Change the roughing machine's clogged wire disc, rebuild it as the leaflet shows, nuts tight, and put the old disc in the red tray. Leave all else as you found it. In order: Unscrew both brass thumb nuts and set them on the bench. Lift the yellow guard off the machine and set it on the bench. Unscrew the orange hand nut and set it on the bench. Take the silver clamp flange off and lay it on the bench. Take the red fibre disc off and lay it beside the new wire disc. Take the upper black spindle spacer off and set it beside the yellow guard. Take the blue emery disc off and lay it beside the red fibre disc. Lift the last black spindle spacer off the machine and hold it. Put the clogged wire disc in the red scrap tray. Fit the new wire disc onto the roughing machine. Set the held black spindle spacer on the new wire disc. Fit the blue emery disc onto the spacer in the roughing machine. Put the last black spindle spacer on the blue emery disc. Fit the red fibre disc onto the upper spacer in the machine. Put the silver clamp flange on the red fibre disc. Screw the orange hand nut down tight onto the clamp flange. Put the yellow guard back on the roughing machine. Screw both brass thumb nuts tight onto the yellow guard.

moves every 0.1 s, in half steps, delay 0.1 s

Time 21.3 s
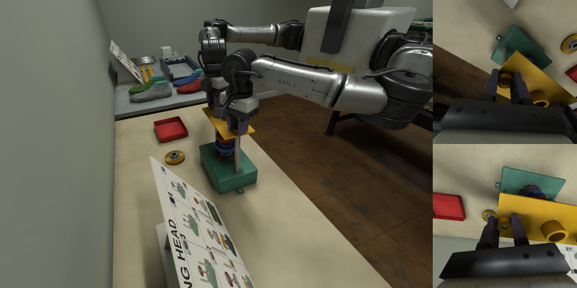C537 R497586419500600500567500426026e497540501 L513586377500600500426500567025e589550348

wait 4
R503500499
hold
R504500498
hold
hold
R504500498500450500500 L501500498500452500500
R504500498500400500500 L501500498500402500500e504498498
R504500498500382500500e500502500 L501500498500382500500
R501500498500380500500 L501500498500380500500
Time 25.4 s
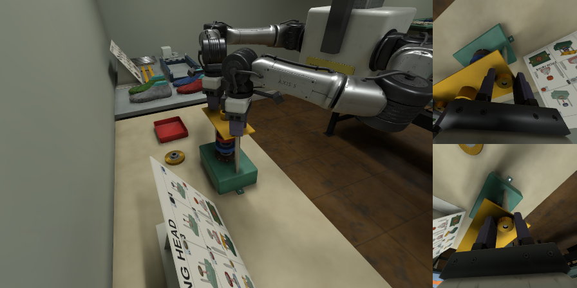C537 R497586419500600500560500580036e497542501 L513586377500600500449500414036e589551348

R500500500500620500500 L500500500500620500500e504492498
R500500500500620500500 L500500500500620500500
R500500500500618500500e501492498 L500498500500618500500
R500500500500620500500 L500500500500620500500
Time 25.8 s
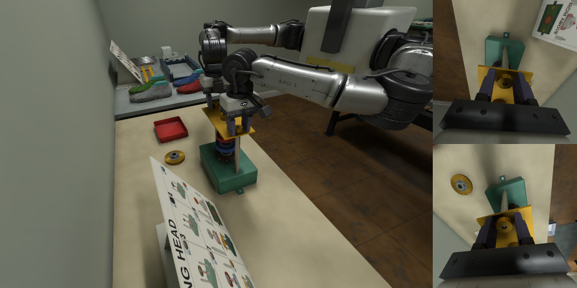C537 R497586419500600500600500504036e497541501 L513586377500600500401500487036e589550348

R500498500500620500500 L500500500500620500500e504494498
R500500500500618500500 L500500500500618500500
R500500500500618500500e501492503 L500500500499618502500
R500500500500612500464 L500500500500612500464
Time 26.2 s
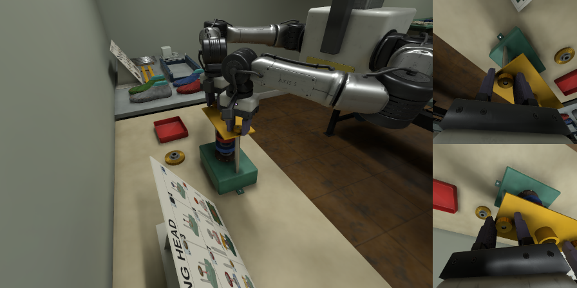C537 R497586419500600500573500432036e497540500 L513586377500600500420500560036e589549348

R500500500500570500500 L500500500500570500500
hold
hold
L500500500500500500500
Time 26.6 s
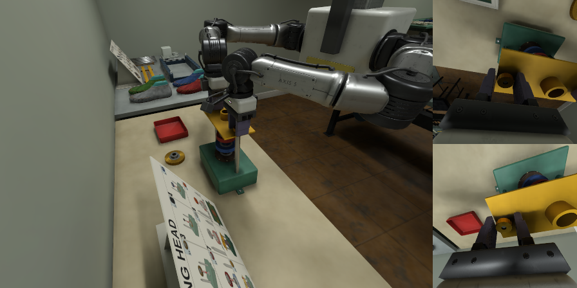C537 R497586419500600500529500404036e497540500 L513586377500600500462500593036e589549348

R501500498498500499500
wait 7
L500500496
hold
hold
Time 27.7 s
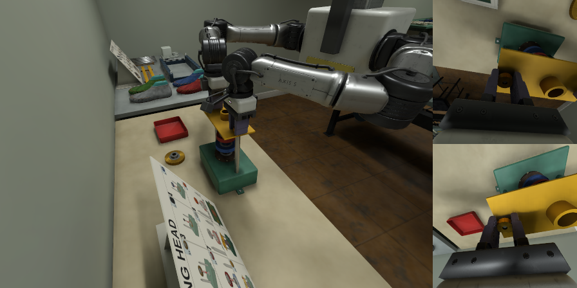C537 R497586419500600500528500404026e497540501 L513586377500600500462500593025e589549348

R502500497500450500500e500500500 L500500496500450500500
R502500497500400500500 L500500496500400500500
R502498497500382500500e500502500 L500500496500382500500
R502498497500380500500 L500500496500380500500e497498501
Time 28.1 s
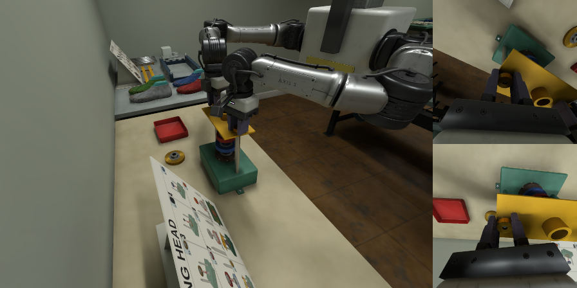C537 R497586419500600500569500427026e497540501 L513586377500600500425500566025e589550348

R502498497500380500500 L500500496500378500500
R502498497500380500500 L500500496500380500500
R502498497500378500500e500500500 L502500497500380500500
R502498497500378500500 L502500497500378500500
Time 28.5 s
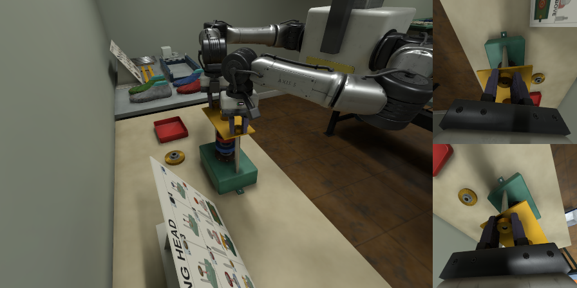C537 R497586419500600500598500519026e497541501 L513586377500600500404500472025e589550348

R502498497500380500500e500500500 L502500497500378500500e501500498
R502498497500380500500 L503500495500380500500
R502498497500380500500 L503500495500380500500
R502498497501378498500 L502500497500378500500e500504500
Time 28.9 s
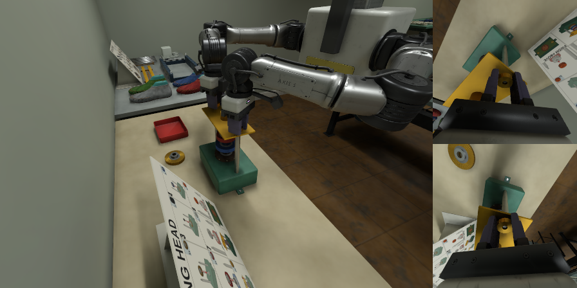C537 R497586419499600500557500582026e497542501 L513585377500600500452500412025e589551348

R502498497501378498500 L502500497501380498500
R502498497500380500500e500500500 L502500497501380498500e504500498
R502498497500380500500 L504500498500380500500
R502498497500380500500 L504500498500380500500
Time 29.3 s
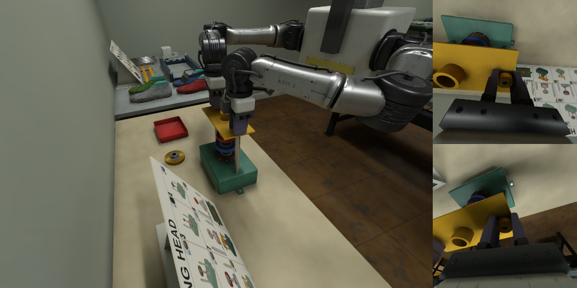C537 R497586419500600500460500592026e497543501 L513585377500600500549500413025e589551348

R502498497500380500500e500500496 L504500498500380500500
R502498497500388500511 L504500498500388500511
R502498497500428500500 L504500498500428500500
hold
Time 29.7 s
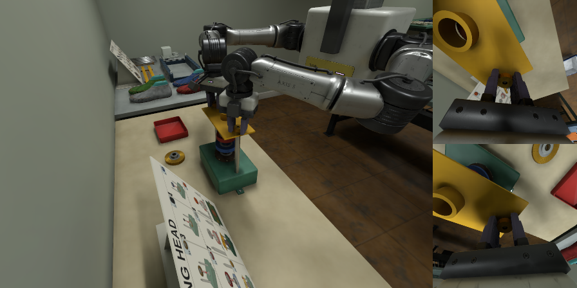C537 R497586419500600500409500540025e497544500 L513585377500600500595500469025e589553348

hold
hold
R500500500 L500500500
R499500502500508500500 L497500501500508500500
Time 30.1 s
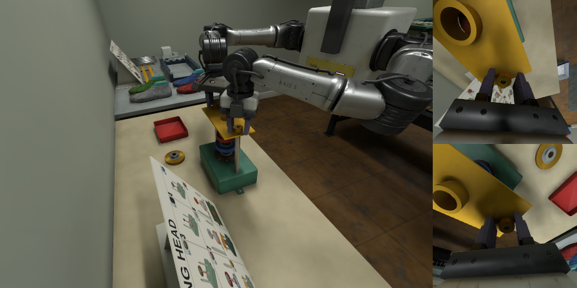C537 R497586418500600500408500539037e497544500 L514585376500600500596500470036e589553348

R499500502500550500500 L499500502500548500500e504492498
R500500500500594500500 L500500500500594500500
R500500500500614500500e500494500 L501500498500614500500
R500502500500618500500 L500500500500618500500
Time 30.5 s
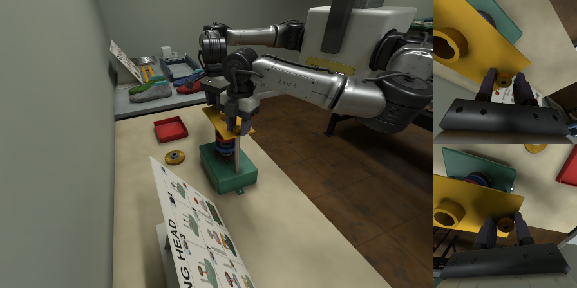C537 R497586419500600500436500577037e497544500 L513585377500600500572500430036e589552348

R500500500500618500500e501492503 L499500502500618500500
R500500500500620500500 L499500502500620500500
R500498500500620500500 L500500500500620500500e501490498
R500500500500618500500 L500500500500618500500
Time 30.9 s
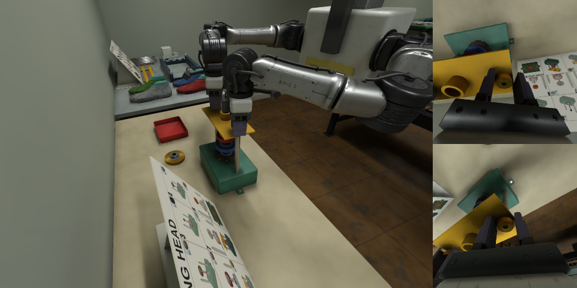C537 R497586419500600500519500598037e497542500 L513585377500600500491500400036e589552348

R500500500500618500500e500496500 L501500498500618500500
R500500500500620500500 L500500500500620500500
R500500500500620500500e501492503 L500500500498620499500
R500502500500618500500 L500500500498620499500
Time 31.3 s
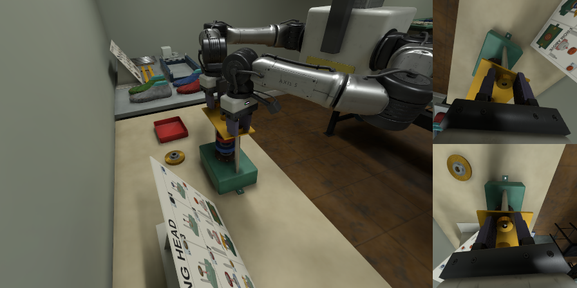C537 R497586419500600500589500546037e497542500 L513586377500600500416500445036e589550348

R500500500500618500500 L500498500500618500500
R500498500500618500500e500492500 L500500500500618500500e499494497
R500500500500618500500 L500500500500618500500
R500500500500620500500 L500500500500618500500
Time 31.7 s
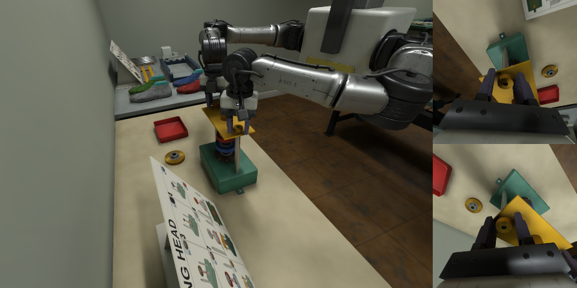C537 R497585419500600500587500450037e497540500 L513585377500600500409500541036e589549348

R500502500500620500500e501490498 L500500500500620500500
R500500500500610500464 L500500500500612500464
R500498500500570500500 L500500500500570500500
L500500500500524500500
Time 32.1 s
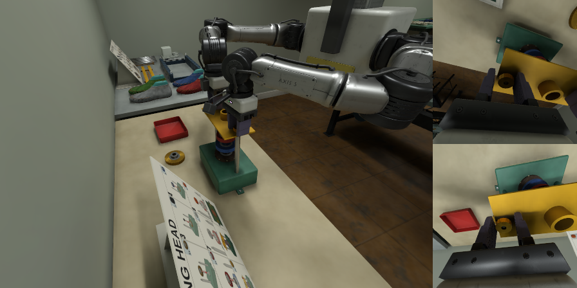C537 R497586419500600500533500405037e497539500 L513585377500600500458500591036e589550348

hold
hold
hold
hold
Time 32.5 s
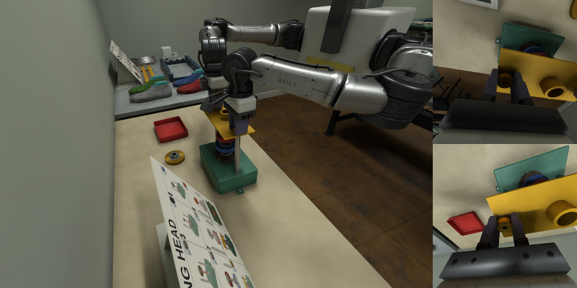C537 R497586419500600501529501404026e498539500 L513585377500600500462500593026e589550348

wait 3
R502500497498450499500 L502500497500450500500e501494498
R502500497498400499500 L502500497500400500500
R502500497500382500500 L502500497500380500500
R502500497500380500500e500504500 L502500497500380500500
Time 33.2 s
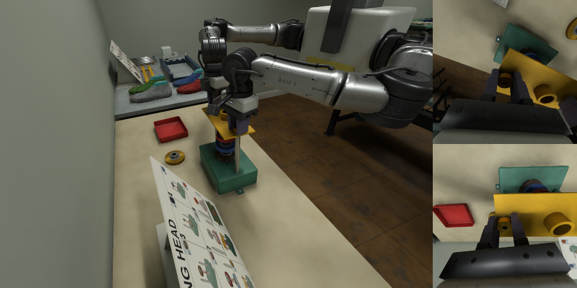C537 R497586419500600500560500420026e497540501 L513585377500600500432500574026e589549348

R502500497498380499500 L502500497500380500500e501498498
R502500497498380499500 L502500497500378500500
R502500497500380500500e500502500 L502500497500378500500
R502500497500378500500 L502500497500380500500
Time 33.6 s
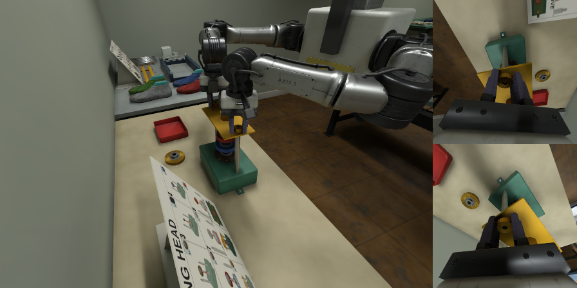C537 R497586419500600500600500496026e497541501 L513585377500600500400500493026e589550348

R502500497500378500500 L502500497500380500500
R502500497500380500500e500502500 L502500497500378500500
R502500497501380498500 L502500497500378500500
R502500497501380498500 L502500497500380500500e504500498
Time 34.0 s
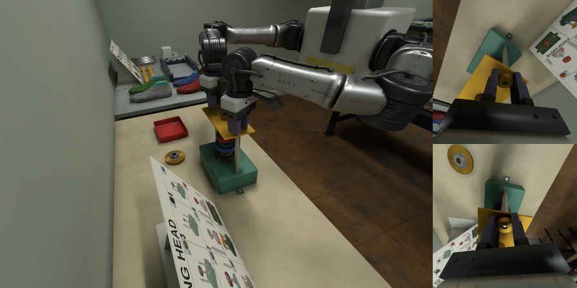C537 R497586419499600500556500583026e497542501 L513585377500600500452500412026e589551348

R502500497500380500500 L502500497500380500500
R502500497500380500500 L502500497500378500500
R502498497500380500500e500502500 L502498497500380500500
R502496497500380500500 L502496497500380500500
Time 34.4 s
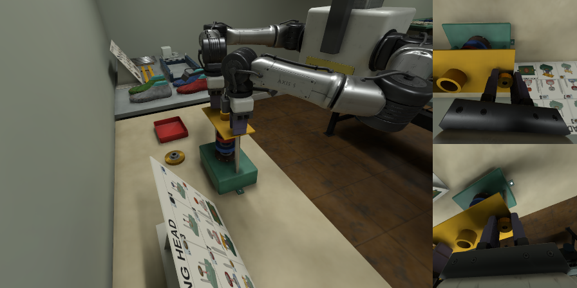C537 R497585419500600500482500598026e497543501 L513585377500600500528500404026e589551348

R502492497500380500500e501496498 L502492497500380500500e503498499
R502492497501388498500e500496500 L502492497500388500500e499494497
R501494498498430499500 L501492498500430500500
R501498498498474499500
